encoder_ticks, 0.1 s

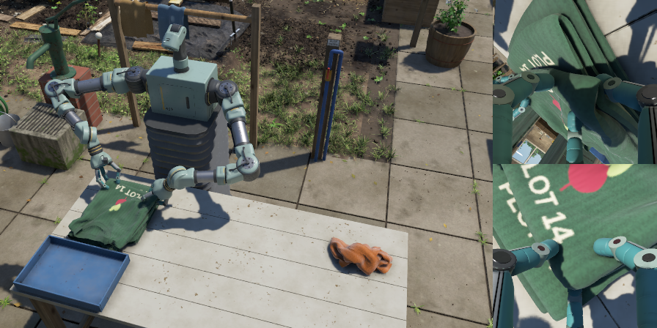R joints 75 73 -103 130 -129 45 -62, 403 -230 73, 33 47 -82, 48 -83 -28, 46, tips 0 -29 147, 27 16 146, -28 16 147. L joints 66 33 -87 107 -109 54 135, 430 -27 67, -4 -67 -74, 12 73 -67, 49, tips 0 32 147, 29 -17 146, -27 -16 147. Torso joints 378. Base. Camera 1624 730 1523, -71 -19 -68, -27 96 1
2903,2874,881,3530,580,2554,1342,46,0,-29,147,27,16,146,-28,16,147,2802,2425,1054,3270,808,2667,3579,49,0,32,147,29,-17,146,-27,-16,147,378,0,0,2048

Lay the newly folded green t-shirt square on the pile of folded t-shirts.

2901,2881,879,3530,583,2549,1336,37,0,-24,147,23,14,146,-24,14,147,2801,2429,1054,3270,810,2666,3574,40,0,27,147,25,-15,146,-22,-13,147,378,0,0,2048
